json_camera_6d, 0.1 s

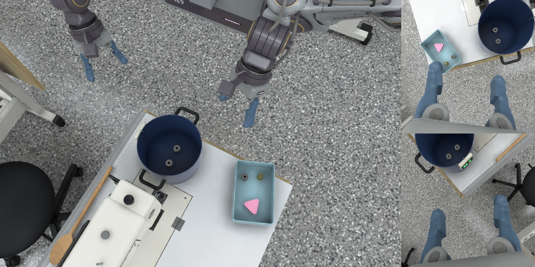R -223 -157 751, 19 65 74, -82 52 -24, 72. L 78 -54 686, -23 66 72, -54 -70 47, 72. Camera 918, -1 -35 -94
{"right": {"position": [-0.223, -0.157, 0.751], "rotation": [0.545, 0.554, -0.630, -0.816, 0.524, -0.244], "gripper": 0.072}, "left": {"position": [0.078, -0.054, 0.686], "rotation": [-0.810, 0.281, -0.514, -0.540, -0.700, 0.468], "gripper": 0.072}}

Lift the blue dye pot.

{"right": {"position": [-0.241, -0.165, 0.754], "rotation": [0.545, 0.555, -0.629, -0.816, 0.525, -0.244], "gripper": 0.072}, "left": {"position": [0.036, -0.079, 0.729], "rotation": [-0.920, 0.155, -0.360, -0.346, -0.752, 0.560], "gripper": 0.072}}
